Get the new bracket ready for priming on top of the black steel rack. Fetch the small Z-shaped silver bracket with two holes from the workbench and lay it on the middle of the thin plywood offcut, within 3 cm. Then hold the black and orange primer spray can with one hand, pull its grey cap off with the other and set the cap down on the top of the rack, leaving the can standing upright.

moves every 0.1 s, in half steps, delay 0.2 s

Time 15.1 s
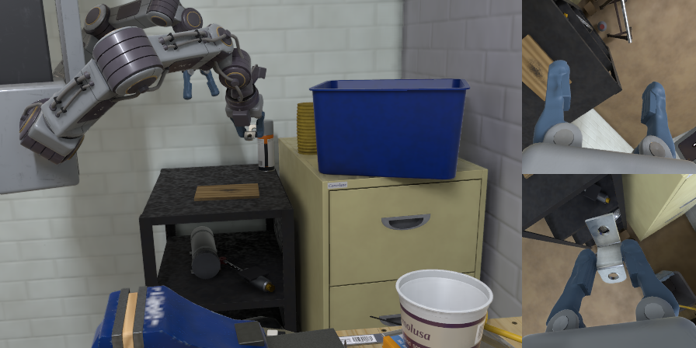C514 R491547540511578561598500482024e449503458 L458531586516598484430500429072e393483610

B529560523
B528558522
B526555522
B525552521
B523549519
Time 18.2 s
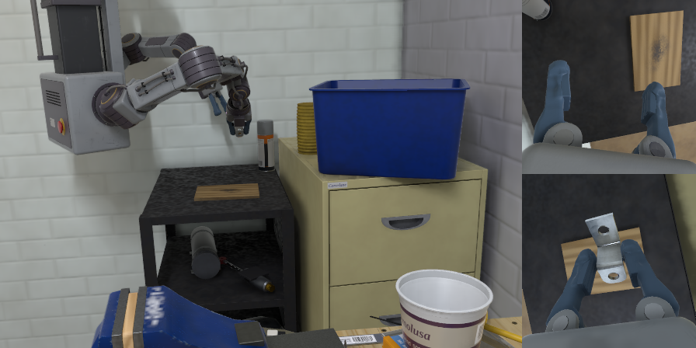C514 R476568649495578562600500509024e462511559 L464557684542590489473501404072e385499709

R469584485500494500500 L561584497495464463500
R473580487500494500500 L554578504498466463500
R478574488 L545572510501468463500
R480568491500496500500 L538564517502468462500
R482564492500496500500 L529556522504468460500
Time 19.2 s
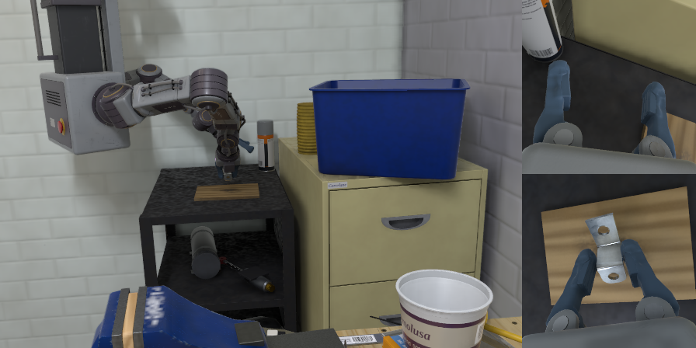C514 R466600644490578561599500516024e466524559 L484587689581555520523501403072e397526710

R497534503 L484522553514472462500
R497528503 L484520553515472464500
R500522503 L483518552515474464500
L486518549516476468500
L489516544515478472500
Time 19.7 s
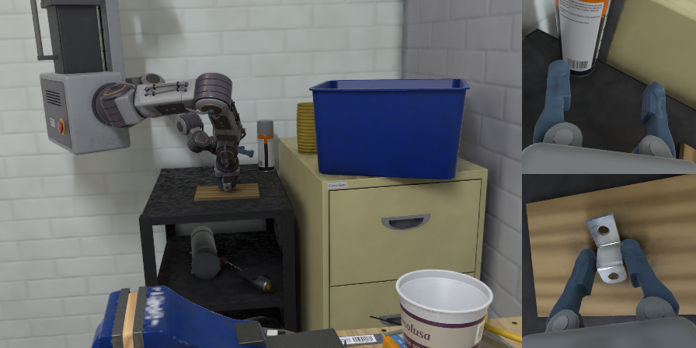C514 R465607645489578561598500517024e468527563 L481592700587527542543500410072e397534710

L495512532513484479500
L498508521509490486500
L500504511504494493500
hold
hold
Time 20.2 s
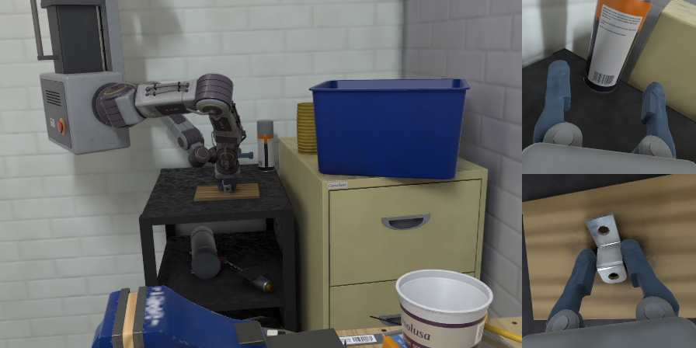C514 R465609645490578561599500517024e468528564 L479595708584508554554500416072e400541706

hold
R500500500500500500511
hold
hold
hold
hold
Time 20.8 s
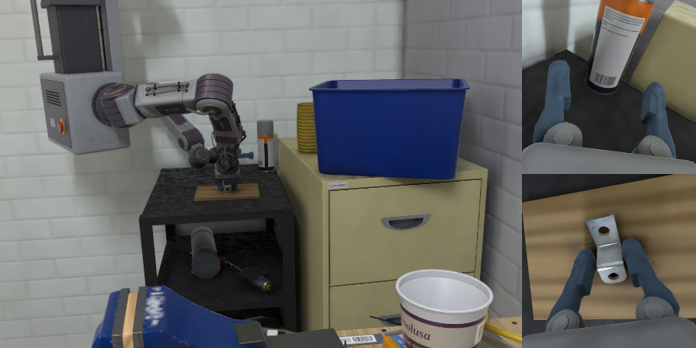C514 R465608645490578561599500517029e468528564 L479595708583507555555500417072e400542706

hold
R499496499 L504500502
R500486494 L511502506
R504466493 L527504513
R509442492501502501500 L545506524
R515424505501508501537 L556506533
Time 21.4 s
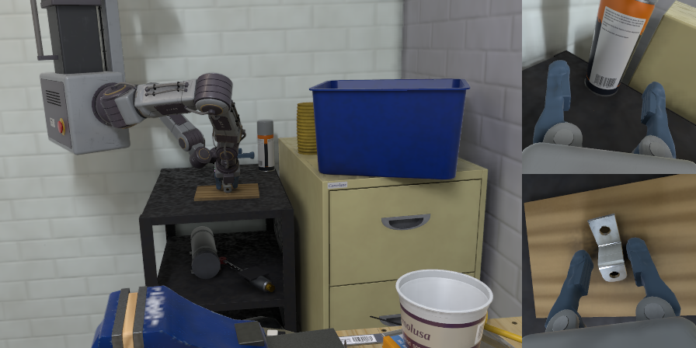C514 R465607645490578561599500517035e468527563 L480595709583507555555500417072e400542706

R525414526503514500500e490470490 L559504535
R534414553503520500500 L553504532
R541420575506524500500 L546504528
R544426590506526500500 L539504524
R543432597506528500500 L529502519
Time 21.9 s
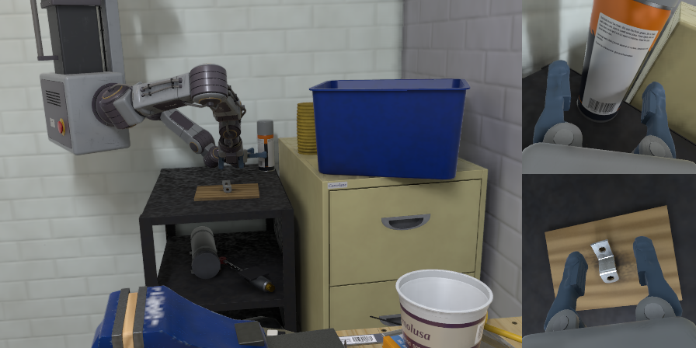C514 R470590650495577563600500508051e466521560 L492597716583507555555500417072e402548700

R543436603507530499500 L520502512
R541440607507530499500 L510500507
R538444610507532499500 L503500503500500500460
R537448611507532499500 L501500501500500500460
R535454613509532497500 L500500500500500500460
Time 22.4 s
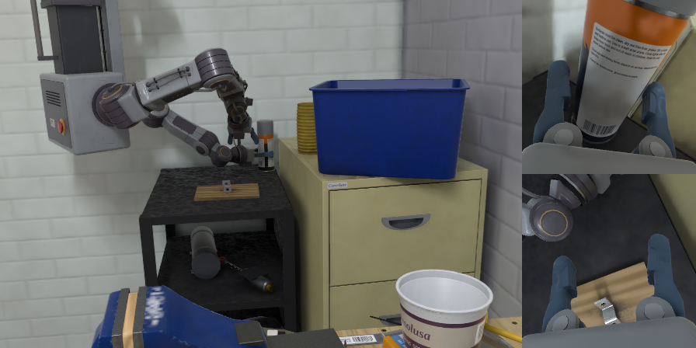C514 R480576671509575566599500487072e468513577 L497597719583507555555500417072e402554695

R532456615509534497500 L500500500500500500460
R528460611507532496500 L499500501500500500460
R524466601506530497500 L499500501500500500490
R519474581506524497500 L500500500500500500490
R516484557503516497500 L500500500500500500490
